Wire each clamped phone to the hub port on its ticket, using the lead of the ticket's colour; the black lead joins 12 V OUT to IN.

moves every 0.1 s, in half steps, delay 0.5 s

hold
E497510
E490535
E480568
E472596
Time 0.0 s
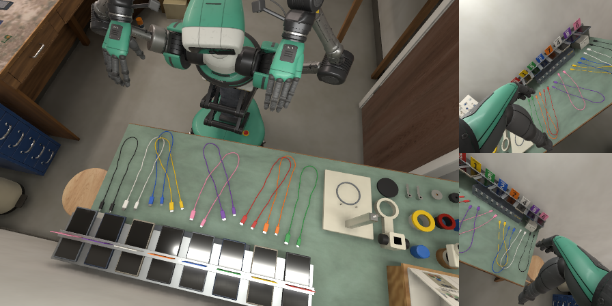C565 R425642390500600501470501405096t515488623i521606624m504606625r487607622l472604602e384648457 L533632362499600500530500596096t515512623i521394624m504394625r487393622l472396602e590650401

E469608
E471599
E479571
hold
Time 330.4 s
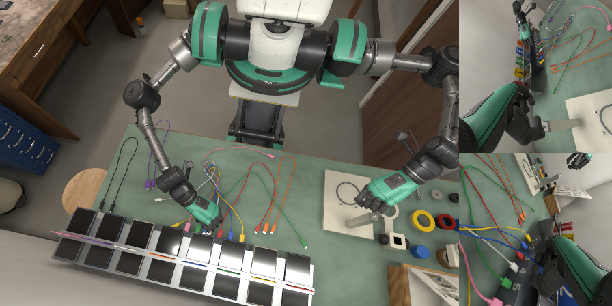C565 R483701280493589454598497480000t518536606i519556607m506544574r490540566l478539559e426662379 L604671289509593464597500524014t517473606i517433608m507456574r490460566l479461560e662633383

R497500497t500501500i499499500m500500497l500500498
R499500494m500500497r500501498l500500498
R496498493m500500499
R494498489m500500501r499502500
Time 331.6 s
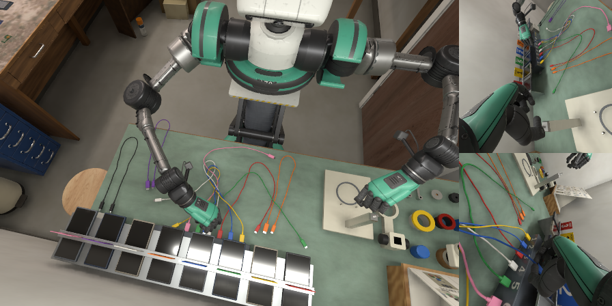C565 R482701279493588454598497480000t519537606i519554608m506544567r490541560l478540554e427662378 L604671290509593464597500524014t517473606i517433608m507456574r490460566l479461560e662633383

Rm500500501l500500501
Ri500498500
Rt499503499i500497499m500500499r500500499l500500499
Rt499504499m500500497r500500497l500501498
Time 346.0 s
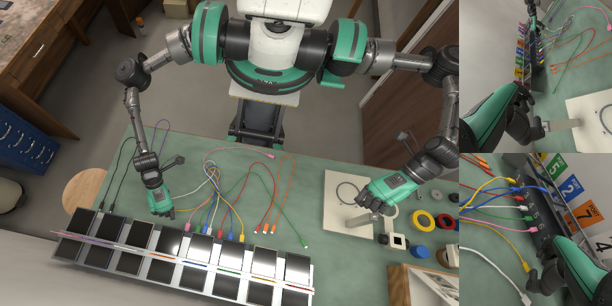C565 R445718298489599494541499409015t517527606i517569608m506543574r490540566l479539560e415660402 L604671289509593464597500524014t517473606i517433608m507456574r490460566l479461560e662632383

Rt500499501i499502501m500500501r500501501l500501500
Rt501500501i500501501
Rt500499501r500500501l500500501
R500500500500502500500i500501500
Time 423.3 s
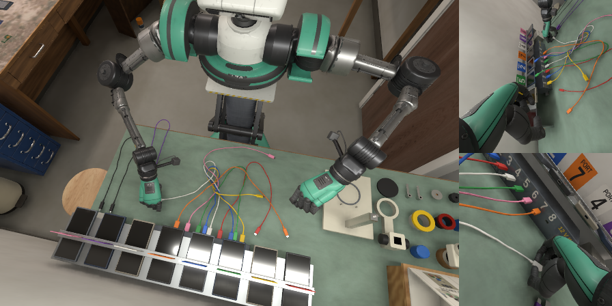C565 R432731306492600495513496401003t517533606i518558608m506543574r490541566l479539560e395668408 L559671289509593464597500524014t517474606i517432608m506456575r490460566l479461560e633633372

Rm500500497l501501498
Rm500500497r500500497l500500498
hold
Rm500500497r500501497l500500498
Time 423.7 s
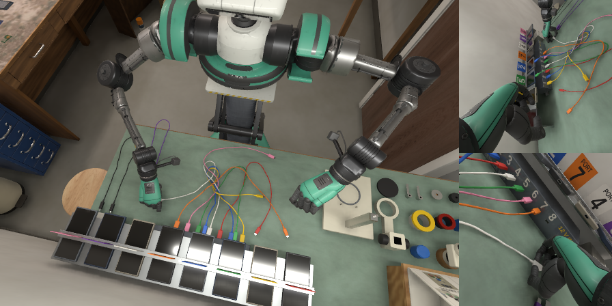C565 R432731306492600495513496401002t518534606i519558607m507543571r490541563l479539557e395668408 L559671289509593464597500524014t517474606i517432608m506456575r490460566l479461560e633633372

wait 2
Rm500501498r499501498l500501499
R500498502
R500488502
R501472506e490482500
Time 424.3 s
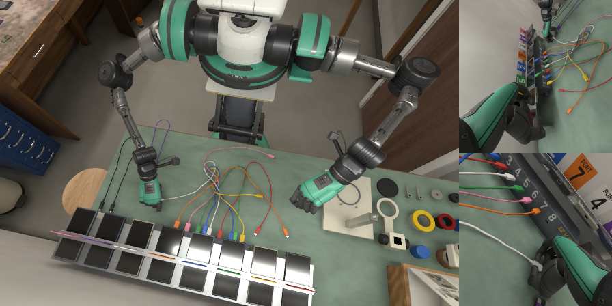C565 R432731306492600495513496401002t518534606i519558607m507543566r491541558l479540553e395668408 L559671289509593464597500524014t517474606i517432608m506456575r490460566l479461560e633633372

R501456512500504500500m500501499r500501499l500501499
R502452528500508500500
R508456547500514500500
R511472567502522500500
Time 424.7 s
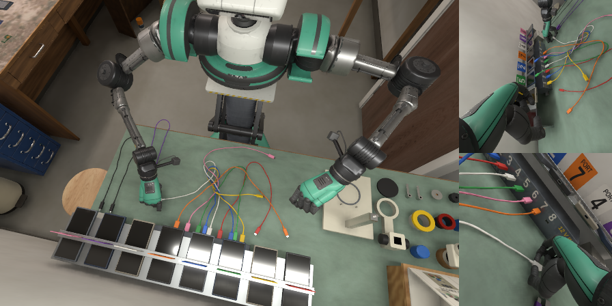C565 R432730307492600496513497401002t518534606i519557608m507544563r490542556l479541552e395668408 L559671289509593464597500524014t517474606i517432608m506456575r490460566l479461560e633633372

R516488580502528500500
R521498585502530500500
R529504584502532500500
R536506580502532502500
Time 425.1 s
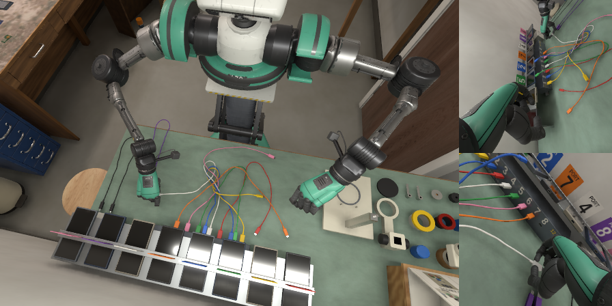C565 R432722311492600496509496400003t518534606i519557608m507545562r490543556l478542551e392664410 L559671289509593464597500524014t517474606i517432608m506456575r490460566l479461560e633633372

R543508574502528502500
R543514566502524500500
R539524555500518500500
R531532540500510500500e513526501
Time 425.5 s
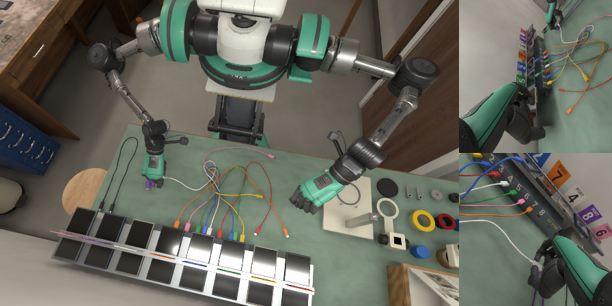C565 R435719326492600498491497400003t518534606i519557608m507545562r490543555l478542551e389659418 L559671289509593464597500524014t517474606i517432608m506456575r490460566l479461560e633633372

R520538526e508518500
R511538514
R506530507
R500518502
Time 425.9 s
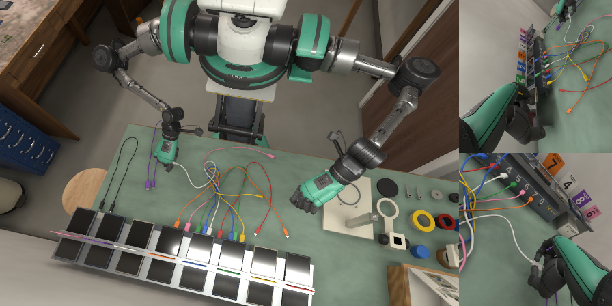C565 R444721344491600500469497405003t518534606i519557608m507545562r490543555l478542551e390662422 L559671289509593464597500524014t517474606i517432608m506456575r490460566l479461560e633633372

hold
hold
hold
R500502500t501508496i501491495
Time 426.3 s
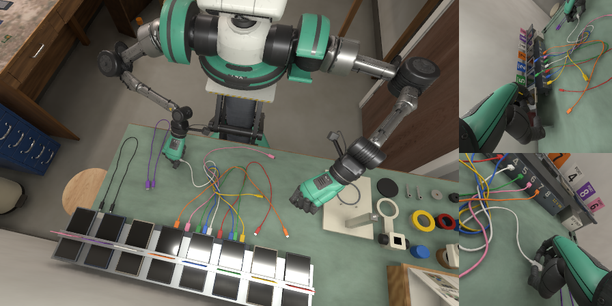C565 R448729349491600500466497406003t518534606i519557608m507545562r490543555l478542551e392667422 L559671289509593464597500524014t517474606i517432608m506456575r490460566l479461560e633633372

Rt500503499i500497499
Rt500499500i500501500
hold
R500496500t500498500i500502500
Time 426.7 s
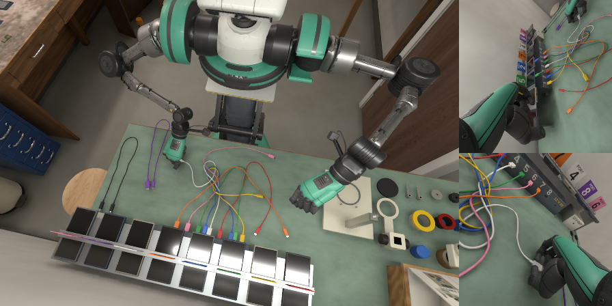C565 R448730349491600500466497406003t518534606i519557608m507545562r490543555l478542551e392668422 L559671289509593464597500524014t517474606i517432608m506456575r490460566l479461560e633633372

R500490500t500497500i500503500
Rt500493501i500507500m500499502r500499502l500499501
Rt500495500i499507500m500499505
Rt500498500i499504500m500499506r500499505l500499504
Rm500500506r500499504l501499504
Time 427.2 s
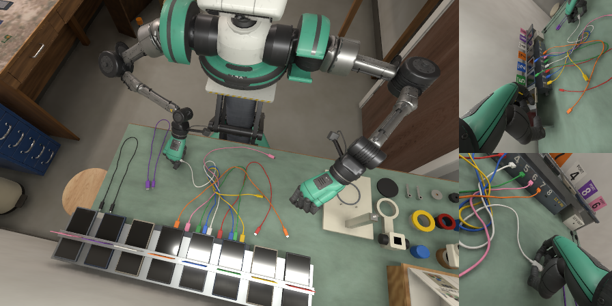C565 R448731349491600500467497406004t518533606i519558607m507545562r490543555l478542551e392668422 L559671289509593464597500524014t517474606i517432608m506456575r490460566l479461560e633633372

Rm500500506r500499507l501499506
R500496500t499497500i499503500m500499505
R498488500t499492500i499509500r500499504l500499504
R498476498500498502500t498487502i498514502m500500502r500500502l500500502
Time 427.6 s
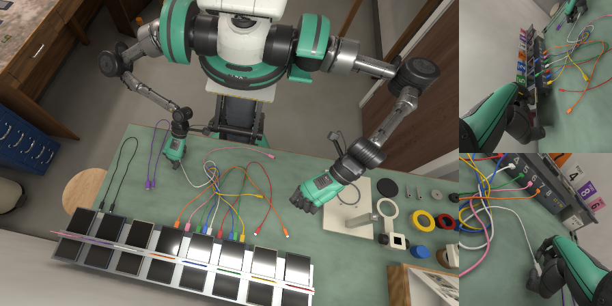C565 R448729349491600501467498406011t518528607i519563608m507545563r490542556l478541551e392668422 L559671289509593464597500524014t517474606i517432608m506456575r490460566l479461560e633633372

R493468495503492503500t497484510i498516510
R488464492503482503500t498485515i499514517
R481468488503472505500t500489514
R474472483504462509500i500505506
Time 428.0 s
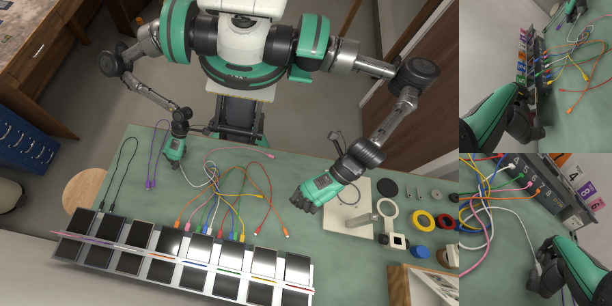C565 R448729349491600500467497406013t518527606i517566608m507544572r490541564l479539557e392667422 L559671289509593464597500524014t517474606i517432608m506456575r490460566l479461560e633633372

R467476479505454511500t502499503
R464480477503450514500t500499501
R464486477503446514500
R465488479501444514500
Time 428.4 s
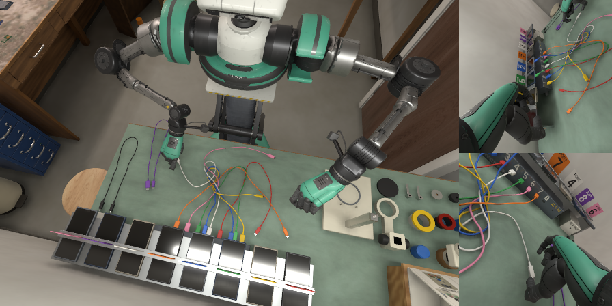C565 R447724348490599501471498404036t515512613i515583615m507544574r490540566l478539559e390663422 L559671289509593464597500524014t517474606i517432608m506456575r490460566l479461560e633633372

R467488479499444515500
R469488480499444515500
R469488480497442515500
R469490480495442513500
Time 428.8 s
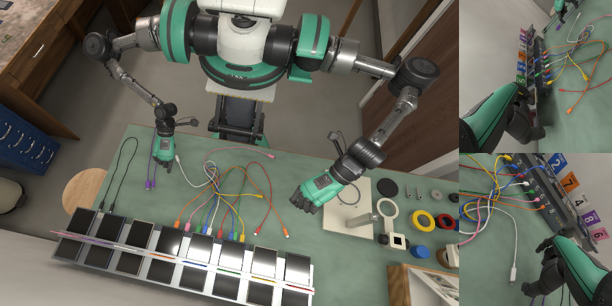C565 R440718343481598499505500400048t516504624i515590625m507544574r490540566l478539559e386651425 L559671289509593464597500524014t517474606i517432608m506456575r490460566l479461560e633633372

R467490481495442513500
R467490483493442514500
R469490480490442512500
R467490481490442510500
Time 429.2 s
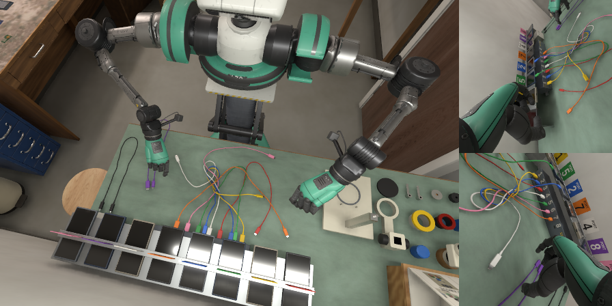C565 R433715338473596489545503411049t515503624i515590625m507544574r490540566l478539559e385642429 L559671289509593464597500524014t517474606i517432608m506456575r490460566l479461560e633633372

R467490481490442508500
R467490481490444508500
R467490479489448507500
R467492479489450505500
